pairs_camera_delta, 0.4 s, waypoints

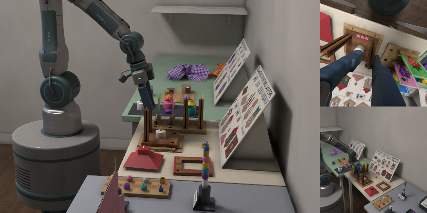R -36 -3 1695, 27 93 27, 10 -30 95, 30. Base. Camera 637, 1 -95 -30

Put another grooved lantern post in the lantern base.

position x=-4 y=-40 z=-4 | base forward=+0 left=+0 turn_left=+0.0
